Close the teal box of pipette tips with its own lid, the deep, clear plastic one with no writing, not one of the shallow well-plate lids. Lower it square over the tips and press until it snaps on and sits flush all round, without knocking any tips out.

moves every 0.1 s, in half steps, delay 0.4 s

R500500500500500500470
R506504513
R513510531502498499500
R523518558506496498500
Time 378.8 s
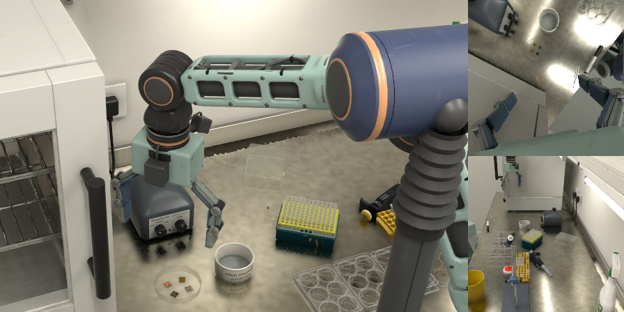C536 R483708482500600500594500465138e565626452

R532524580508496498500
R538528593508496498500
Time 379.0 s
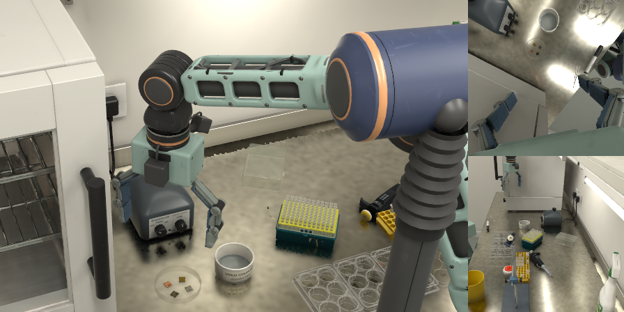C536 R483709483500600500594500465131e565626452

R540528599508496498500
R540528599510496497500
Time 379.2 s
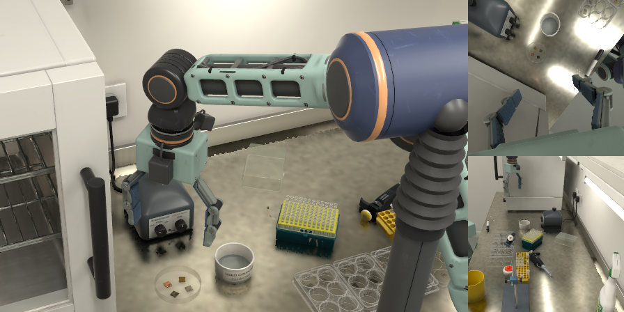C536 R486710489500600502594500466108e565627453

R540530599510494499500
R541530598510494497500
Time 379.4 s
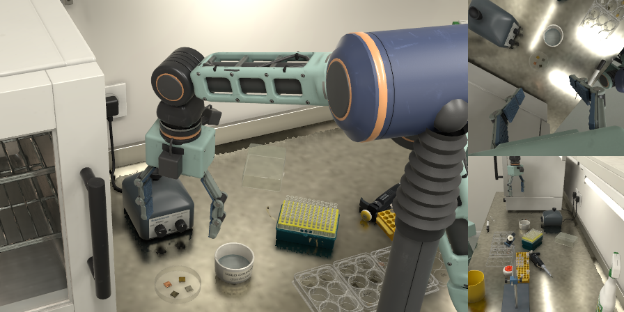C536 R489713496501600504594500467108e565627455

R542528600510496497500
R537528598510496497500
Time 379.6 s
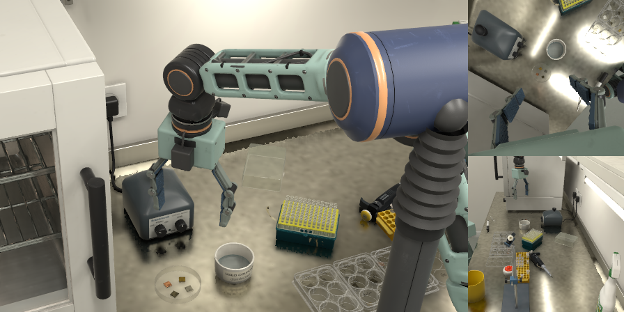C536 R494717510502600507595500469108e566628459

R539528597510494499500
R539530597510494499500
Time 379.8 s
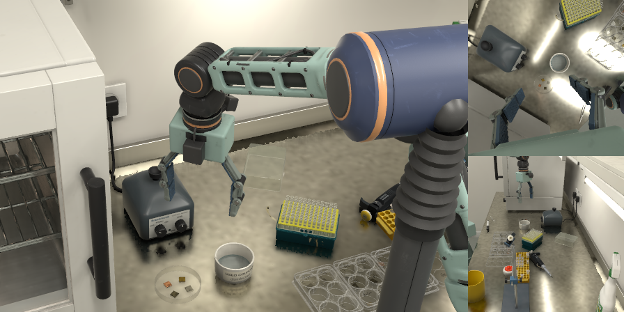C536 R499720520503599511596500472108e566630463

R541530598510496497500
R540530599510496497500
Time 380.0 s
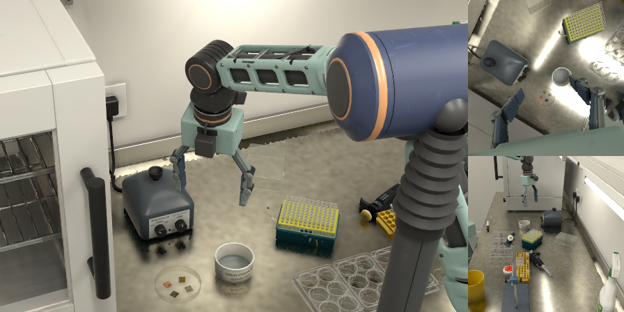C536 R503723531504599514596500473108e566632467

R540532599510494499500
R539534597510494499500
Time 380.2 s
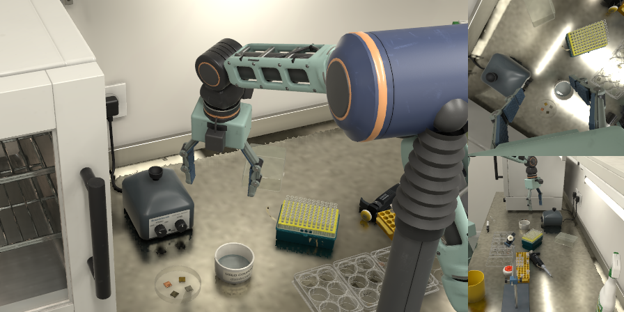C536 R507726542504598517597501475108e566634471

R538536595510496497500
R538538595510496497500
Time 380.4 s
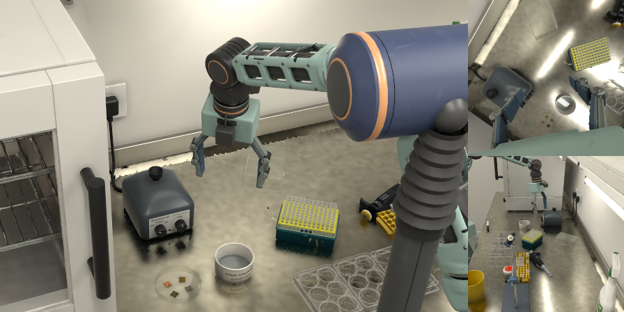C536 R511730552505598520597500477108e565637476

R538538595510494499500
R538540593510494499500
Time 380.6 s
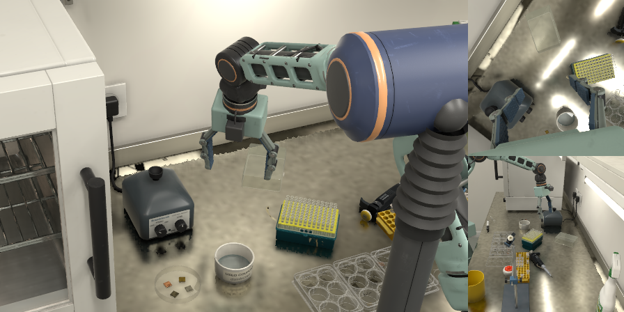C536 R516733563504597523598501479108e566640481

R536542587510496497500
R528536573508496498500
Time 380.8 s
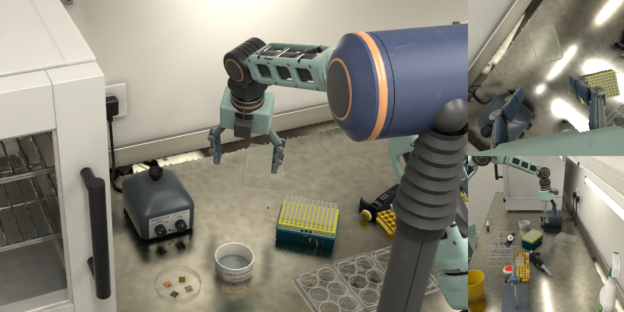C536 R520737573505596526598500481108e565645486

R520526553506498500500
R513514530504498501500
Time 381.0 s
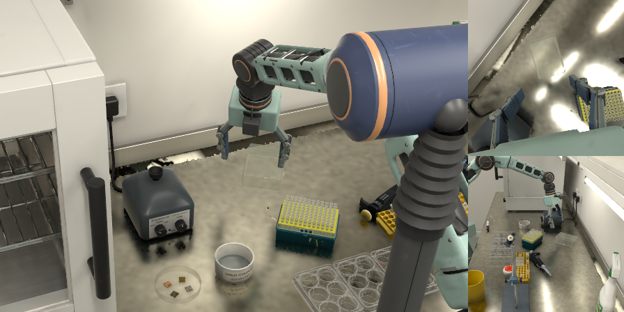C536 R524742583505595529599500483108e566650492

hold
hold
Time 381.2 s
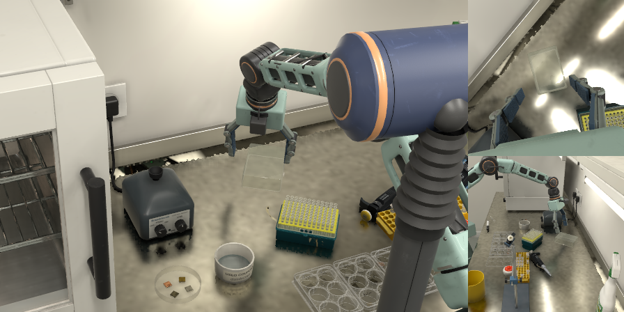C536 R527746592506595532599499484108e566655496

hold
R500500500
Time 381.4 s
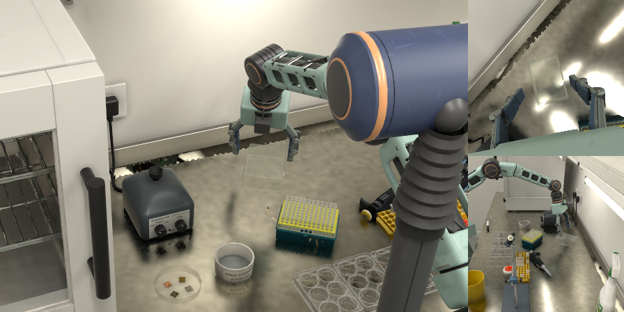C536 R529748595505594533599500485108e566658498

R501504502
R502518506
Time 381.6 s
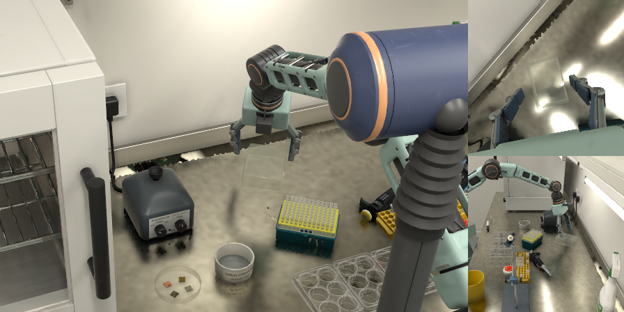C536 R529748596505594533599500485108e567658498

R505534509
R505542511
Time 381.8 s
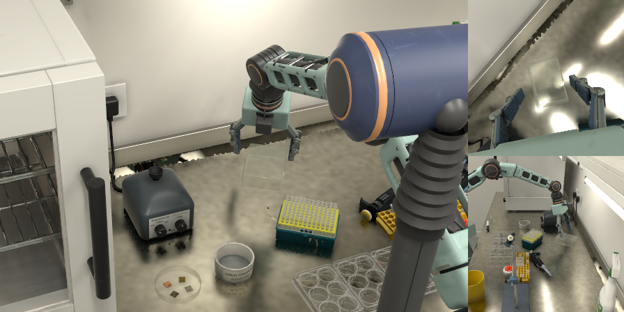C536 R529748596505594534599500485108e567658498

R505540509
R502532508
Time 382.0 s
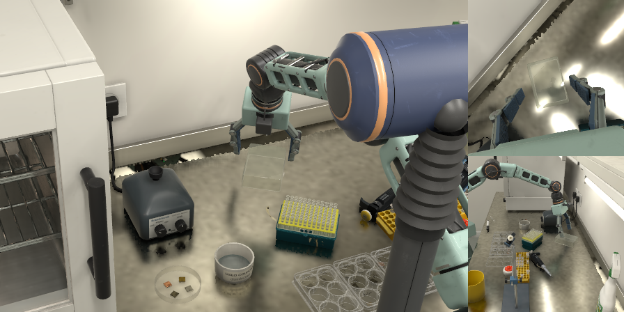C536 R529749596505594534599500485108e566659499

R502524506
R501512504
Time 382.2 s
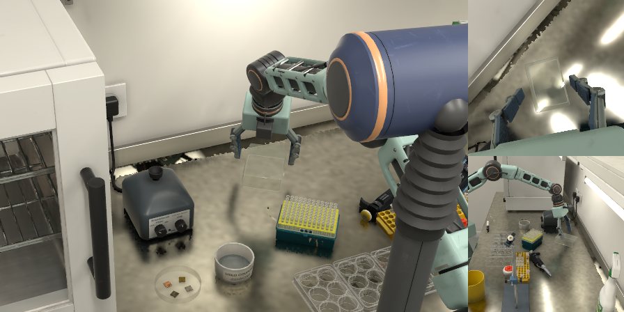C536 R529753597505594533599500485108e566660500

hold
hold
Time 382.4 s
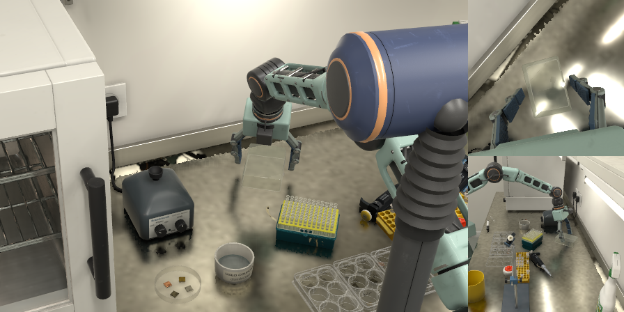C536 R530758598505594533599500485108e566663501

R500500500500500500475
hold
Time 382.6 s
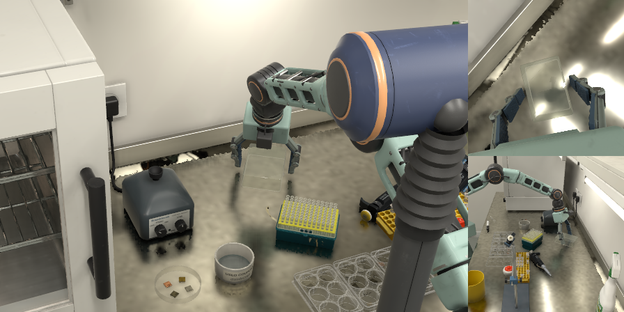C536 R530759599505594534599500485108e566664502

hold
hold
hold
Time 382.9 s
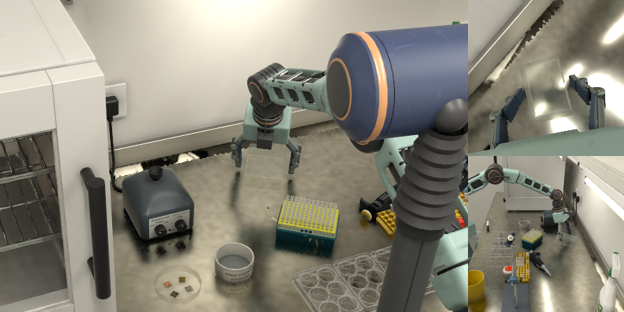C536 R530759599505594534599500485108e566664502

hold
hold
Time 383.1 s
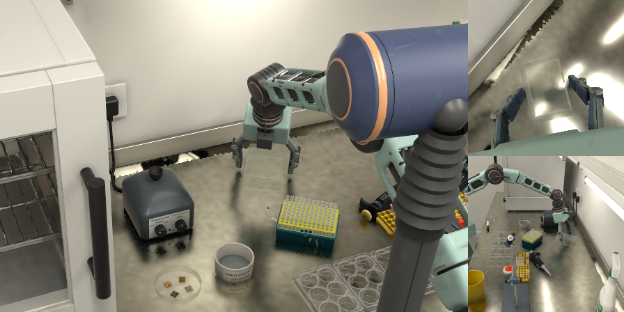C536 R530759599505594534599500485095e566664502

R501486498
R501466496500498500500
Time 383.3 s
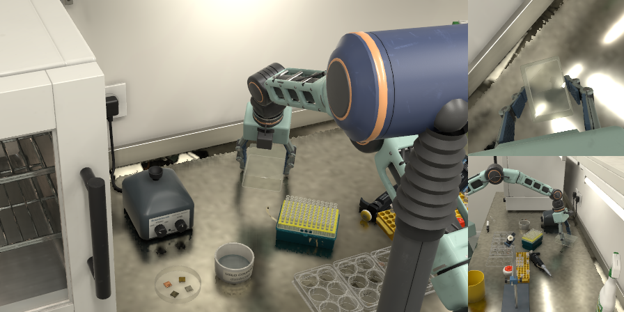C536 R530759599505594534599500485085e566664502

R503438491500494500500
R506414486500490500500
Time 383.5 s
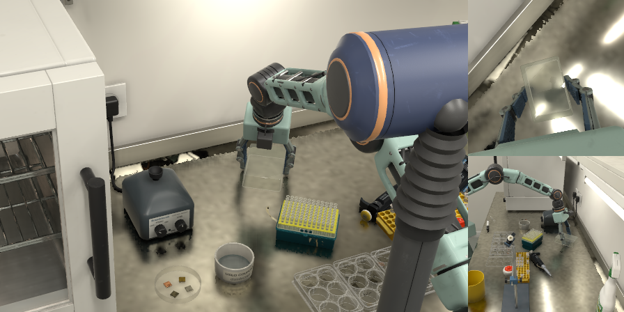C536 R530759599505594534599500485085e566664502

R511414474500482500500
R516436464500472500500
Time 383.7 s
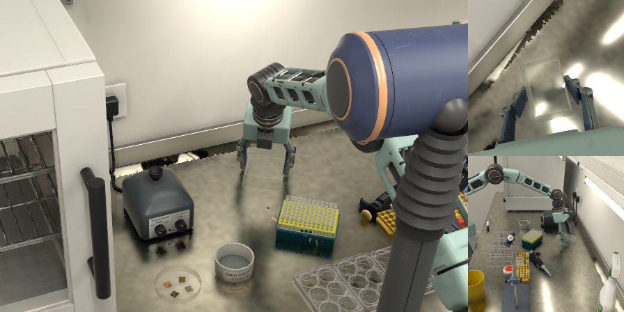C536 R530757598505594534599500485085e566662501

R519464457500464500500
R517486458498462501500
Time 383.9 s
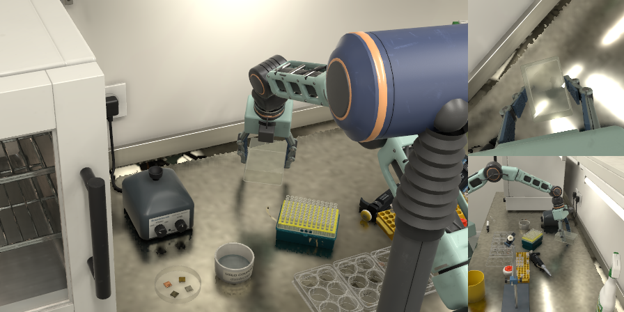C536 R531750597504594534599500488085e569656498

R517498458498462499500
R517502459499464498500
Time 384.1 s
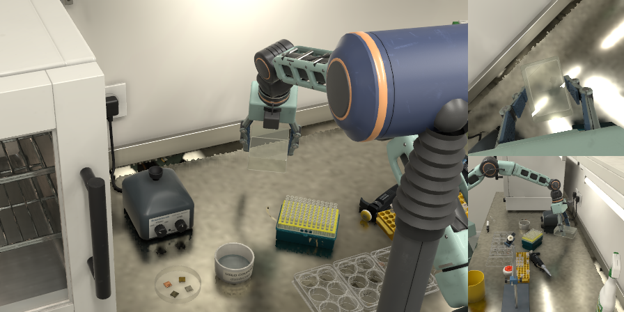C536 R532741594501594534600500496085e573649494

R516500456500464500500
R516500456498464501500
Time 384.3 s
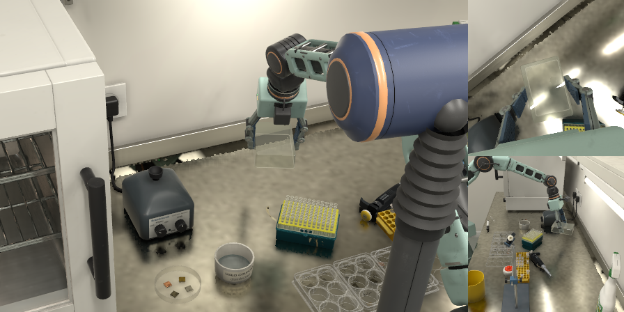C536 R534738589496594535599500510085e578644491

R519500457498462501500
R517500458498462501500
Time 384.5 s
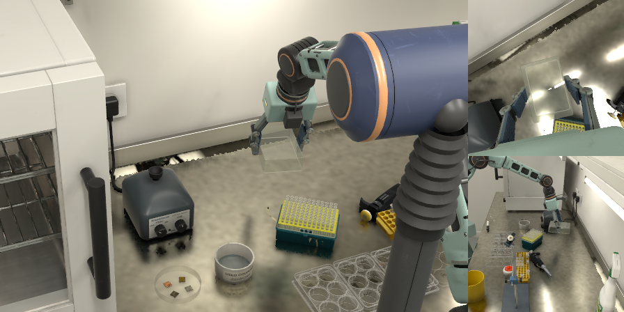C536 R536738585492594533597500524085e582640489

R517500458498464501500
R517500458498464499500
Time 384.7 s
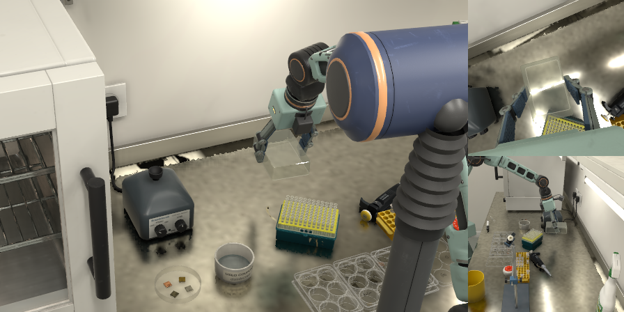C536 R537738580487594532593500537085e587637486

R517502458500462500500
R517502458500462500500
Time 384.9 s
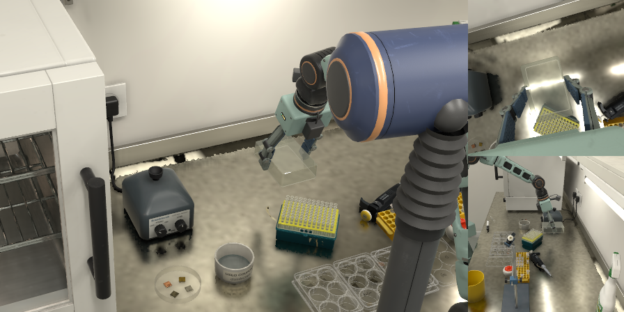C536 R539738575483594530587500550085e592634484

R519502457498464501500
R517504458498464499500
